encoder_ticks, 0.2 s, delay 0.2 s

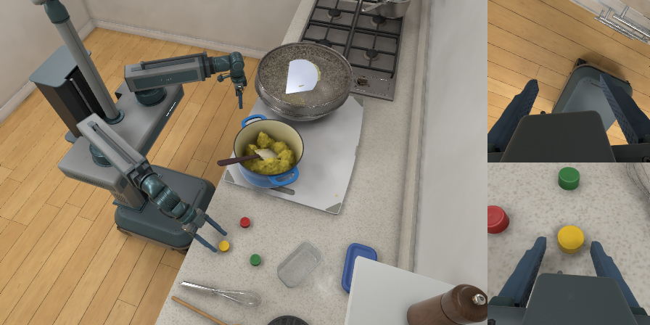R joints 24 4 4 16 -44 -21, 598 -364 939, 73 -12 -67, -16 -99 0, 57. L joints 30 7 2 0 -90 0, 403 377 861, 0 0 -100, 51 -86 0, 80. Torso joints 610. Camera 860 -708 2044, -22 52 -83, 94 33 -4
2320,4,4,2226,1548,1806,57,2394,7,2,2049,1024,2049,80,610

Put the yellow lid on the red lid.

2317,13,13,2214,1524,1819,52,2395,6,2,2049,1024,2048,80,610
